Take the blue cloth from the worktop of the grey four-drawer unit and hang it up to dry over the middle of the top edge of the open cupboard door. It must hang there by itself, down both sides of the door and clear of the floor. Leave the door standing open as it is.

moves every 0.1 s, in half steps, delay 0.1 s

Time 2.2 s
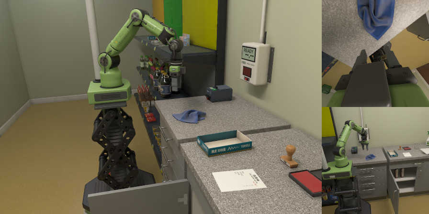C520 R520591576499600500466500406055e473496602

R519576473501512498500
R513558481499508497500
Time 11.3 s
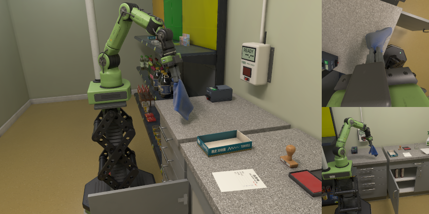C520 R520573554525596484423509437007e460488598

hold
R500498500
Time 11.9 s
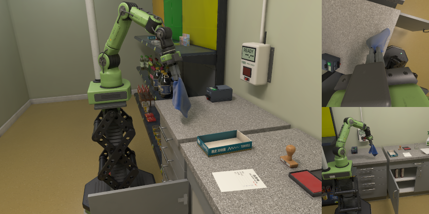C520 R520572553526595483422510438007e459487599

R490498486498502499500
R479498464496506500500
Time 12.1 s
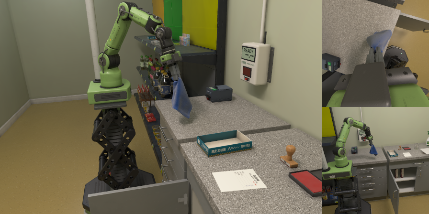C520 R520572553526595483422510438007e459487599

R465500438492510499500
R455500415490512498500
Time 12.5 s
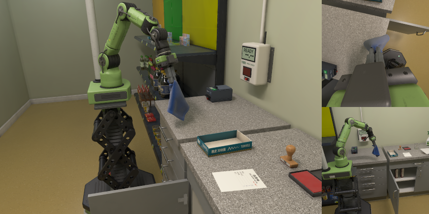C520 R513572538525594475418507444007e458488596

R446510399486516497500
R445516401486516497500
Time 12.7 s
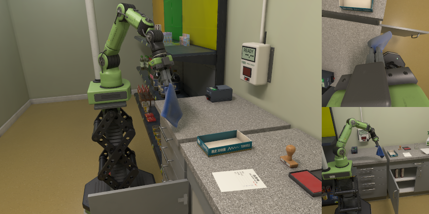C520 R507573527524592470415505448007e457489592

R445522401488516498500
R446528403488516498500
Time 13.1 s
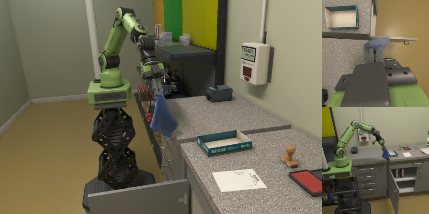C520 R496579506521589459409503458007e457495582

R452550412488514498500
R452556416488514498500
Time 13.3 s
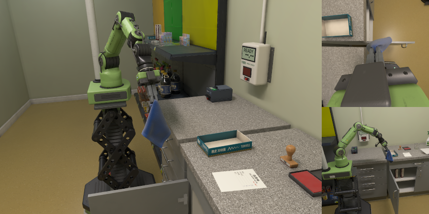C520 R491584496520587455407502463007e457499576

R455562419488514498500
R457566422488512498500
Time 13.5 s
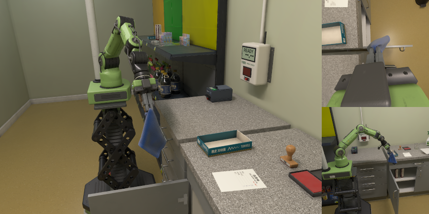C520 R487589489518586451406501466007e457505570

R459570427488512498500
R461574432490512498500
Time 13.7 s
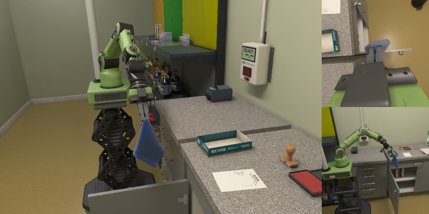C520 R482598479516583446404500472007e457513564

R467580441491510497500
R471586451493508497500
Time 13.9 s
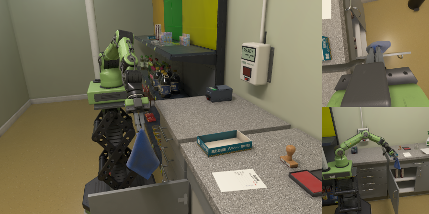C520 R478607471514581443403500476007e456521559

R479592464494506498500
R487596478494504498500
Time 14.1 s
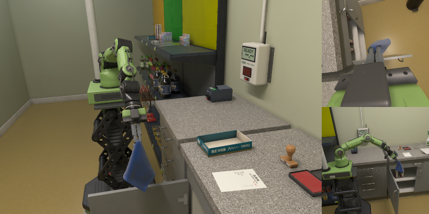C520 R475616466513580441402500478007e455530554

R493600491
R497598501496500499500
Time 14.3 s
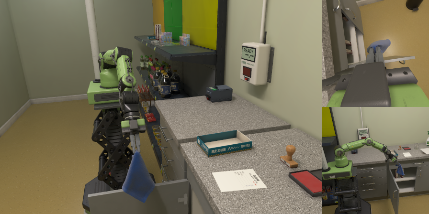C520 R474627464513579440402500480007e454540552

R500596511
R499592519
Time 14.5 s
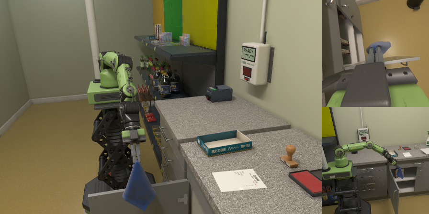C520 R473638464513578439402500480007e453549550

R496584533502500501500
R491570548504500501500
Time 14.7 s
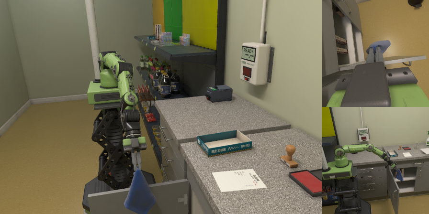C520 R473648466513578439402500480007e453557550

R488556560506500502500
R487546568506500500500
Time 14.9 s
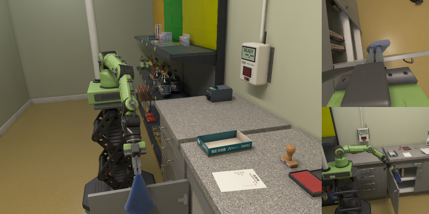C520 R472653470513579440402500480007e454561551

R486536572506500500500
R485530574506500502500
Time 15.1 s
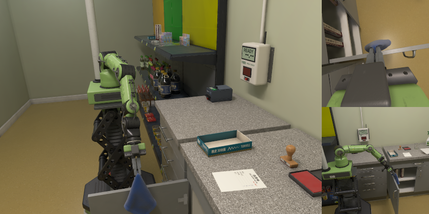C520 R471660479512581442402500479007e456561552

R486534567506500502500
R487544557506500500500
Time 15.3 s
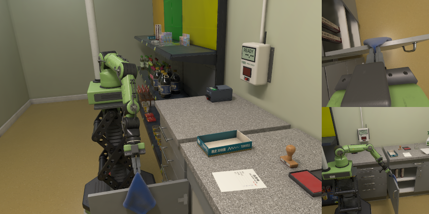C520 R469663487512582444402500479007e458559552

R490556545508500501500
R493562531507502503500
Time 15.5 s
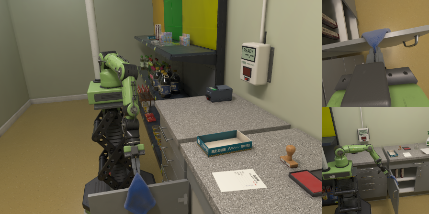C520 R468669492512583446402500479007e459560553

R496564516506502502500
R499564502504500500500
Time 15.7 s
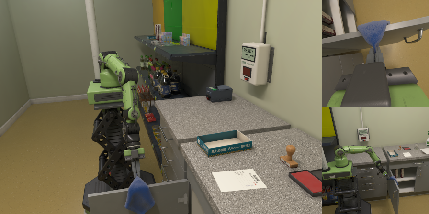C520 R468676495510585448402500480007e459565554

R501558492504498500500
R502550490504500501500
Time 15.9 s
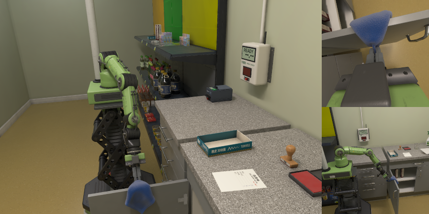C520 R468683494511586450402500480007e457573554

R501532492502500501500
hold
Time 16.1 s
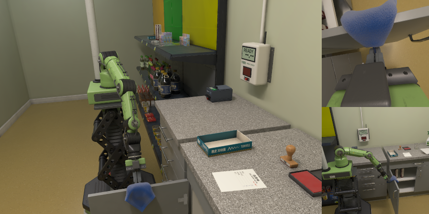C520 R468688493510587451402500480007e455581556

hold
hold
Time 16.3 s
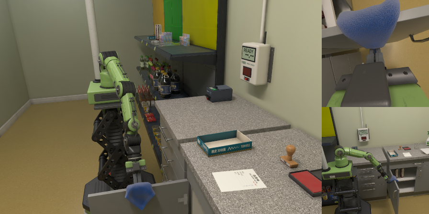C520 R468689493510587451402500480007e454583556

hold
hold
hold
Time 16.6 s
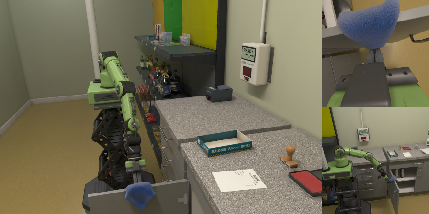C520 R468689493510587451402500479007e454583556

hold
R499498502500500500523
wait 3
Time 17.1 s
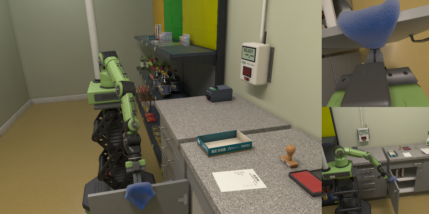C520 R468689493510587451402500479007e454583556

hold
hold
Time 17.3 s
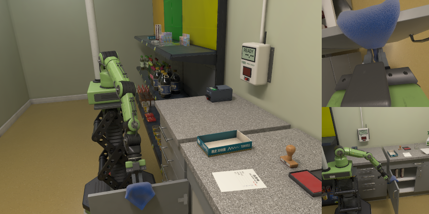C520 R468689493510587451402500479019e454583556

R499494504500500500523
R496486518
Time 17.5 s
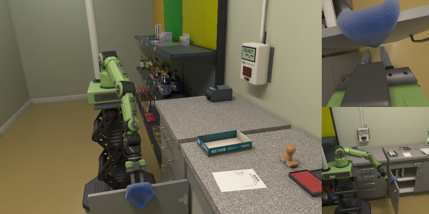C520 R468689493510587451402500479030e454583556

R492472533500500500540
R490454550500500500532
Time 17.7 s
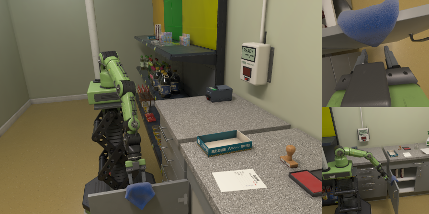C520 R468688494510587451402500479053e455581556

R487440557500500500527
R488428555
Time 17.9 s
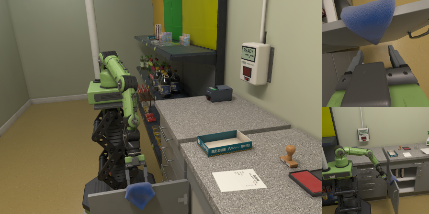C520 R467684499510587451402500479081e458573555

R488420549
R491418541
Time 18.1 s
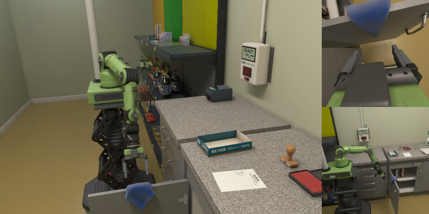C520 R466676505511586451402500479094e461564554

R491424535
R492440527
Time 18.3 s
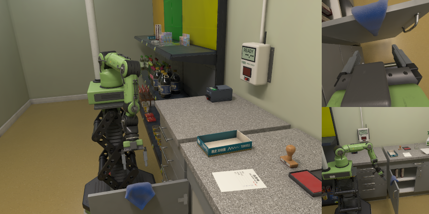C520 R465668510511586451402500479094e462554555

R494460517
R497478507
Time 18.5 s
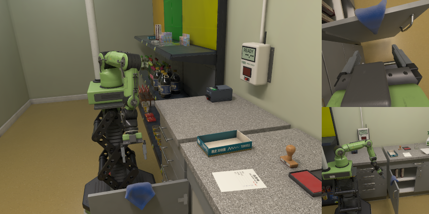C520 R464661513510586451402500479094e463547556

hold
hold
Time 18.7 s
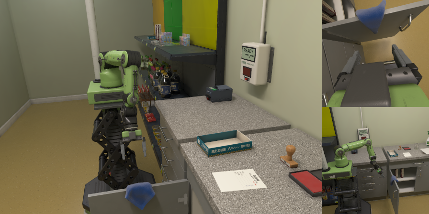C520 R464659514510587451402500479094e463544556

hold
hold
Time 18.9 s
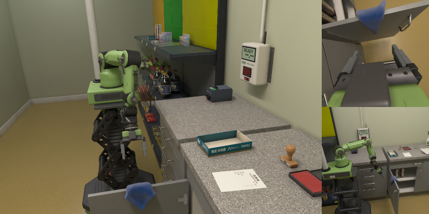C520 R464659514510587451402500479094e463544556

R499498502
hold
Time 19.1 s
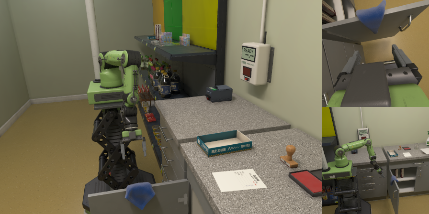C520 R464659513510587451402500479094e463544556

hold
hold
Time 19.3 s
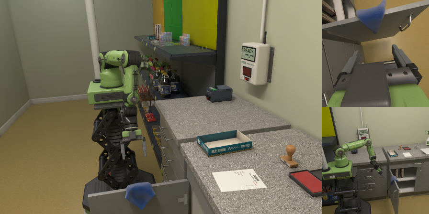C520 R464659514510587451402500479094e464544556

hold
hold
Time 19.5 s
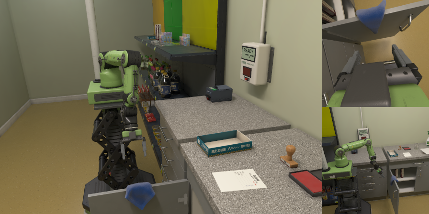C520 R464659514510587451402500479094e464544556

hold
hold
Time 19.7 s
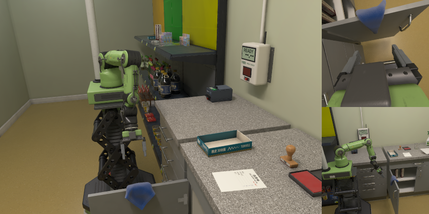C520 R464659514510587451402500479094e464544556

hold
hold
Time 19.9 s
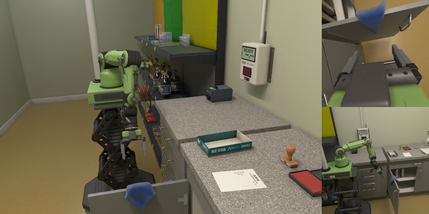C520 R464659514510587451402500479094e464544556

done
